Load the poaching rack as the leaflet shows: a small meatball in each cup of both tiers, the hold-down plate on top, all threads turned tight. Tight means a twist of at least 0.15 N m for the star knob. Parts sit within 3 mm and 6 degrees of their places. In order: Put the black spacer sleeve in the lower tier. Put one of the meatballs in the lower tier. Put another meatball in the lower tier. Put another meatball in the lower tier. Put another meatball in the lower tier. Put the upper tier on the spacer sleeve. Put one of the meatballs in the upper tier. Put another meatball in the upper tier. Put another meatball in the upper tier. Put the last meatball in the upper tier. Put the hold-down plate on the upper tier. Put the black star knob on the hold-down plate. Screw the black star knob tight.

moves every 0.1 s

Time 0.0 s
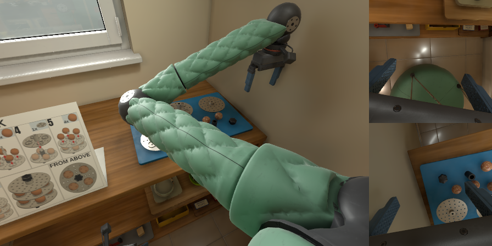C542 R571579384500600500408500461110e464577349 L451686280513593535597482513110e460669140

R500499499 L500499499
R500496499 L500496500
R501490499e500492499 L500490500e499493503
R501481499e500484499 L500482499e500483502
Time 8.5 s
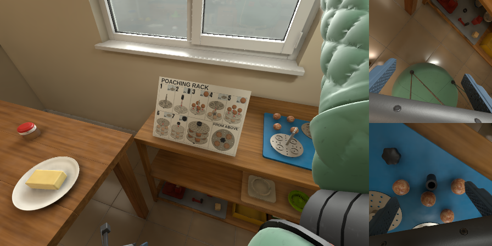C542 R680633344500600500408500461110e590493368 L450686280512593535597482513110e458669140

hold
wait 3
R499497498
R499496498
hold
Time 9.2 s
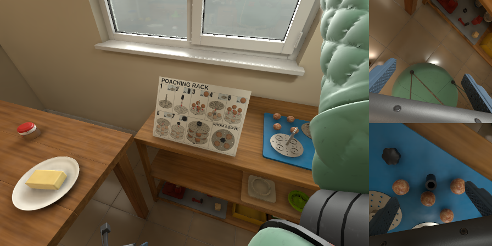C542 R680633343500600500408500461110e590493368 L450686280512593535597482513110e458669140

hold
hold
R499507499500500500460
R499515499500500500460
R499521499500500499460
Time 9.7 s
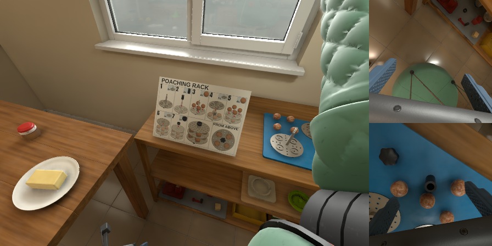C542 R680635344500600500408500461110e592495368 L450686280512593535597482513110e458669140

R499521499500500499460
R499518499500500500463
R499514498
R499507498
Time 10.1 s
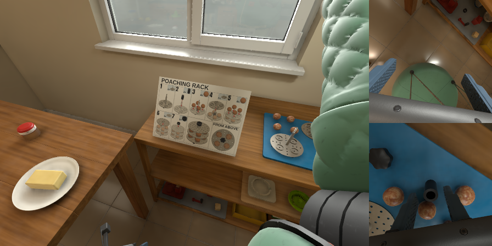C542 R680644344500600499408500461044e595499369 L450686280512593535597482513110e458669140

hold
hold
R500498499501500500460
R500498499501500500460
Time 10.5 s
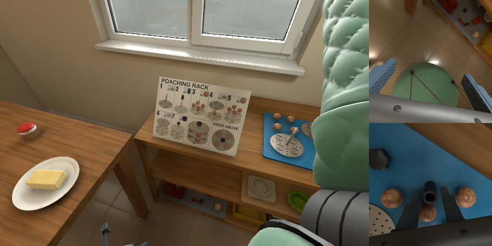C542 R680645344500600500408500461023e596500369 L450686280512593535597482513110e458669140

R500498499500500500477
hold
R499498499
hold
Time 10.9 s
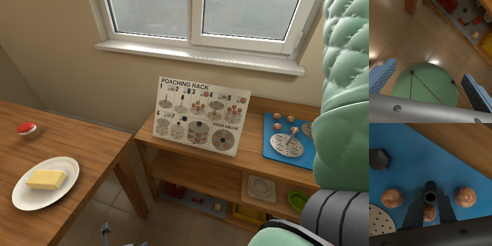C542 R680645344500600500408500461022e596500369 L450686280512593535597482513110e458669140

hold
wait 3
R499489499
R495480501
R483473507
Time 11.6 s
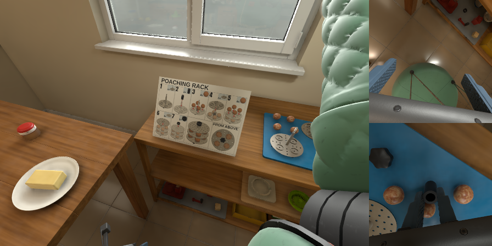C542 R679642344500600500408500461022e593497369 L450686280512593535597482513110e458669140

R469470514e462481503
R460467519e452478502
R458468520
R457468520
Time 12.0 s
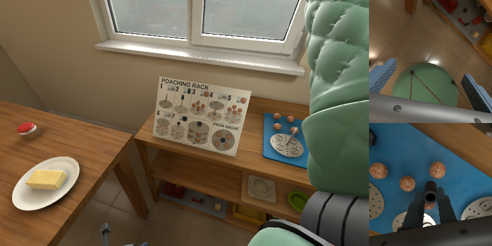C542 R664629352501600500408500461022e574488369 L450686280512593535597482513110e458669140

R457470520
R454473522
R453476522e445489494
R452479523e445491493
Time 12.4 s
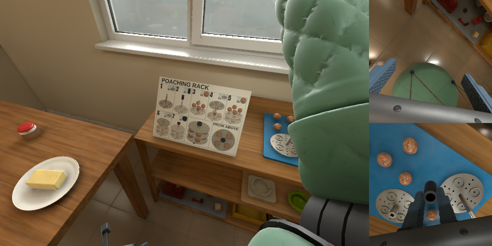C542 R646618361500600500408500461022e550481367 L450686280512593535597482513110e459669140

R451482524e445494492
R453486522e449497492
R460489518e457499492
R470494514e469501494
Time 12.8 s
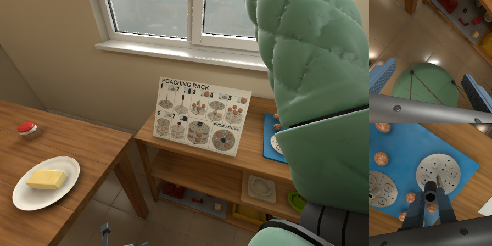C542 R627612371500600500408500461022e529478363 L451687280512593535597482513110e459669140

R481498508
R491500503
hold
hold
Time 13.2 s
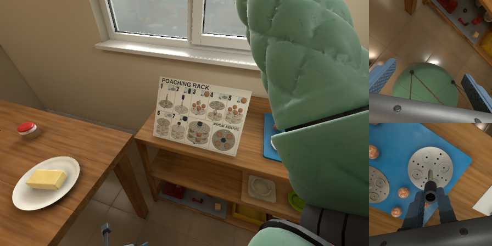C542 R622612373500600500408500461022e525478362 L451686280512593535597482513110e459669140

R499498499
hold
hold
R500499499
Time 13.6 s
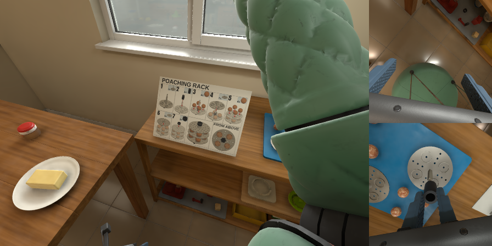C542 R622612373500600500408500461022e524478362 L451686280512593535597482513110e459669140

R500500499
R500501499
R500502499
R500503499
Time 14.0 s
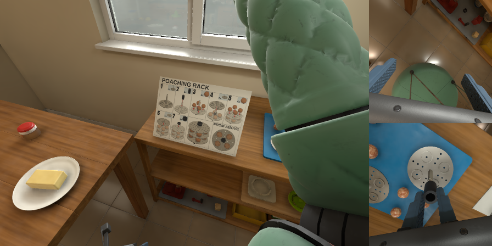C542 R622613373500600500408500461022e525479362 L451686280512593535597482513110e459669140

R499504499
R499504499
R500503498
R500503498
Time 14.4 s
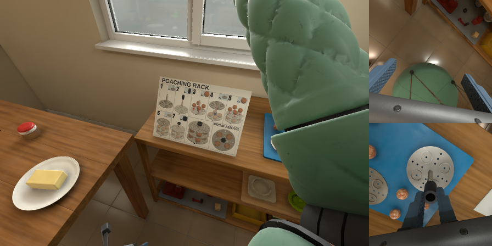C542 R622616373500600500408500461022e526480363 L451686279512593535597482513110e459669140

R500504499
R500504499
R499504499
R499504498
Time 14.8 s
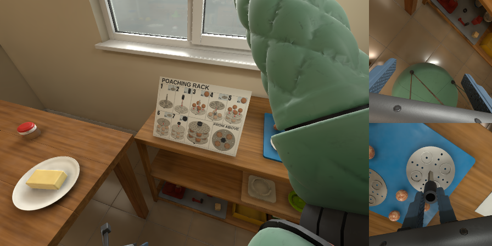C542 R622618373500600500408500461022e526482364 L450686279512593535597482513110e459669140

R499504498
R500503499
R500503499
R500503499
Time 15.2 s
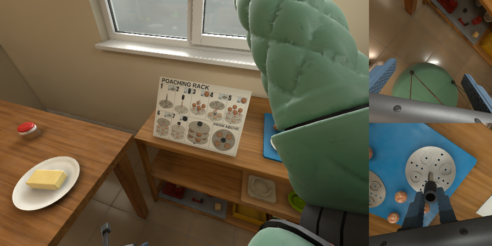C542 R622620373500600500408500461022e527483365 L451686279512593535597482513110e459669140

R499504499
R499504499
R499503498
R500502498
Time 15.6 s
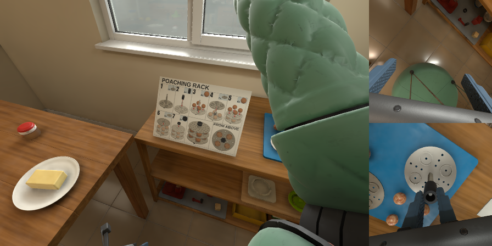C542 R622622373500600500408500461022e528484366 L450686279512593535597482513110e459669140

hold
hold
R499498499
hold
R499503499
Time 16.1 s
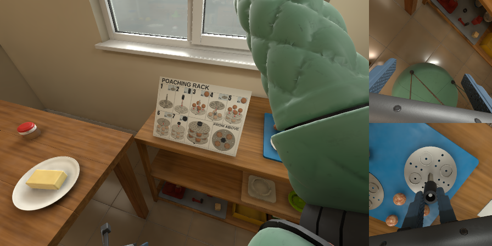C542 R622623373500600500408500461022e528484366 L450686279512593535597482513110e459669140

R500512499e507507506
R500522499
R500528499
R499529499
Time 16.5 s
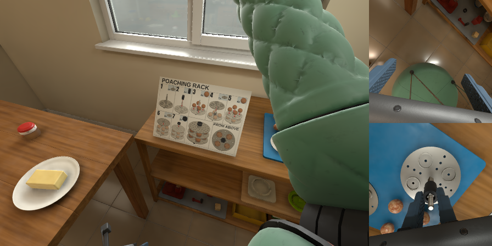C542 R622634374500600499408500461022e532489370 L450686280512593535597482513110e459669140

R499526499
R499519499
R500513499
R500508498501500499516
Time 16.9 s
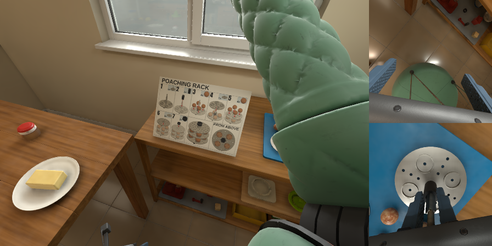C542 R622642373500600500408500461022e535495373 L450686279512593535597482513110e459669140

hold
R499499498500500500500
Re501502501
R500498499
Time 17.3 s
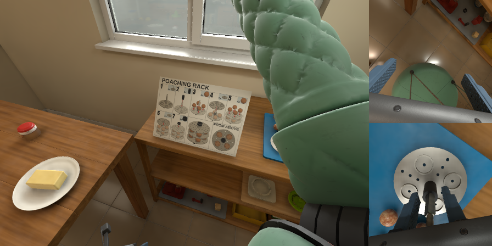C542 R622642373500600500408500461038e536495373 L450686279512593535597482513110e459669140

hold
hold
hold
R501489498
R504482495501500500517
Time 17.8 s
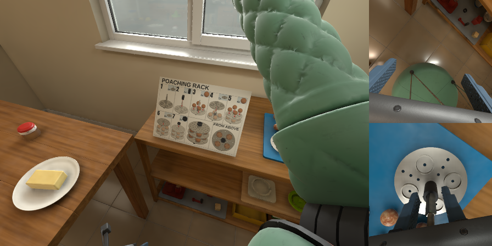C542 R622641373500600500408500461038e536494373 L450687279512593535597482513110e459669139

R517485487504500502500
R532494478506500503500e551487498
R544499475508500504500e567490498
R550500477509500504500e571494496
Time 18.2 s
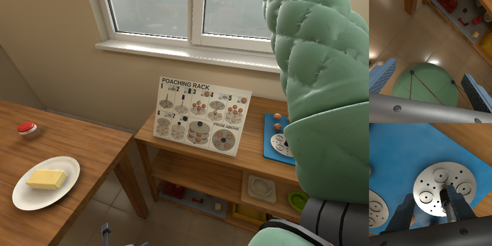C542 R632638367498600506408500461055e554488371 L451686279513593535597482513110e460669140

R553500487509500503500e568500495
R552500497509500503500
R548499505508500503500
R543500508507500503500
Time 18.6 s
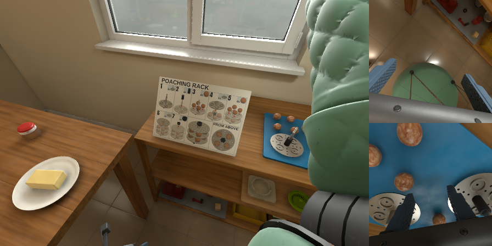C542 R656638364491598520408500461055e580489369 L450686280512593535597482513110e458669140

R530503507505500502500
R519504504504501501500
R508502502
hold
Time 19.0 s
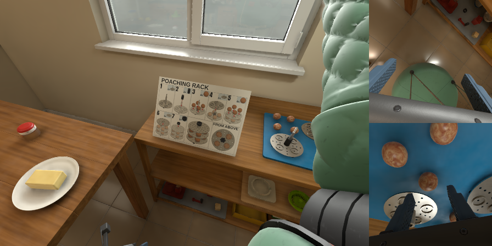C542 R665640366489596525408500461055e590492367 L450686280512593535597482513110e458669140

R499498499
hold
R500500499
R500505499
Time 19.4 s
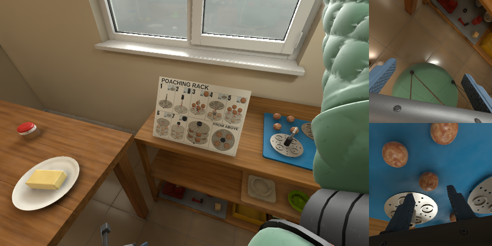C542 R665641367489596525408500461055e590492367 L450686280512593535597482513110e458669140

R500511499500499500500
R500515498
R501517498
R500515499
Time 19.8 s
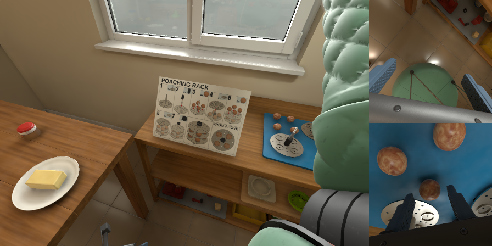C542 R665646366489596525408500460055e593496368 L450686280512593535597482513110e458669140

R499510499
R499505498
hold
hold
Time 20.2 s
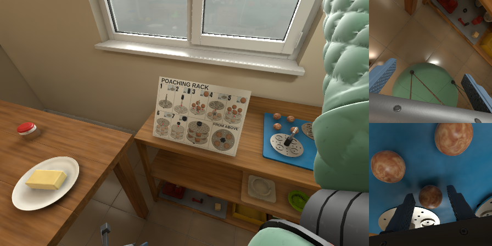C542 R665651367489596525408500460055e595498369 L450686280512593535597482513110e458669140

R500498499500500500478
hold
hold
hold
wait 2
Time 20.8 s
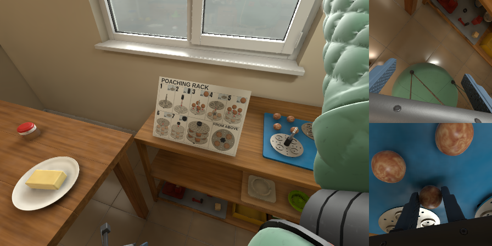C542 R665651367489596525408500460036e595498369 L450686280512593535597482513110e458669140

R499498499500500500496
hold
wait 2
R497488498e498494498
R492480498
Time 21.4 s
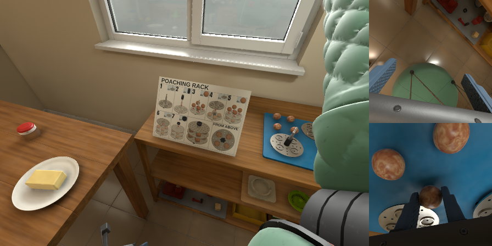C542 R664648366489596525408500460036e594497368 L450686279512593535597482513110e458669140

R474479497
R456482496
R444484495500499500500
R442485495
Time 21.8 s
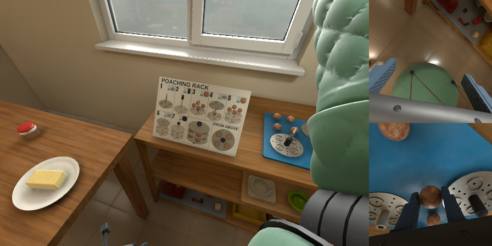C542 R646641365489596525408500460036e581488368 L450686280512593535597482513110e458669140

R445488495500499500500e465480496
R450490495500499500500
R463495496
R476499497
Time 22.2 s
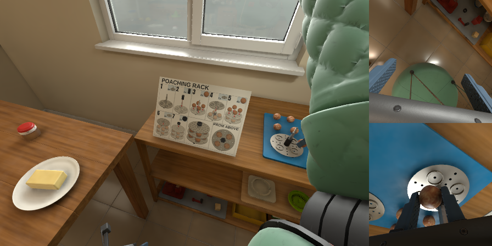C542 R628639364490596525409501459036e568480366 L450686280512593535597482513110e459669140

R488501498
hold
hold
hold
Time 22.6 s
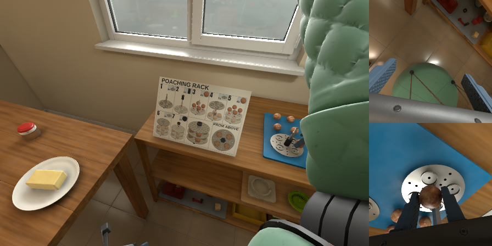C542 R626639364489596525409500459036e566480366 L450686280512593535597482513110e458669140

R499504499501499500500
R499511499
R500514499
R500513499
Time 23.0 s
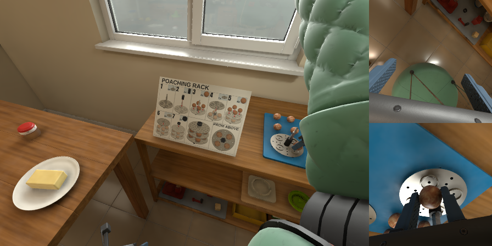C542 R626644364489596525409500458036e568484368 L450686280512593535597482513110e459669140

R500511499
R500508499500500500511
R499504499
Re505502500
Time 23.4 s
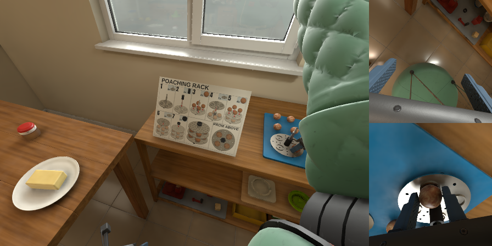C542 R626648364489596525409500458047e570487370 L450686279512593535597482513110e458669140

hold
hold
hold
R500488499
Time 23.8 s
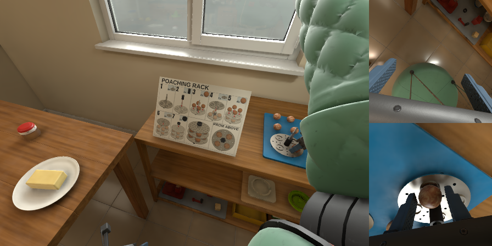C542 R626648364489596525409500458047e571487369 L450686280512593535597482513110e458669140

R502477502500498500507
R510470512500489500500
R520470524500479500500
R529477534500471500500
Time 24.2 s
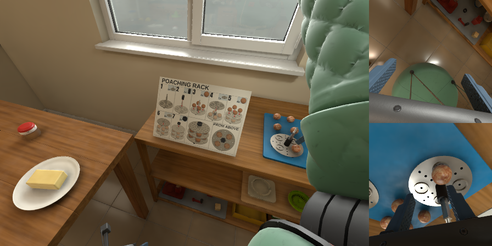C542 R632636372484596522420500440054e568481367 L450686280513593535597482513110e459669140

R533485542500466500500
R531492546500464500500
R525496550500462500500
R515501552501463500500
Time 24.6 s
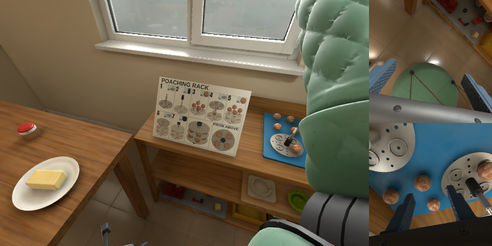C542 R643634389475596512456499410054e571489370 L450686280512593535597482513110e458669140

R508506554501463500500e509530513
R503509551501466500500
R501510545501471500500
R501510533501479499500
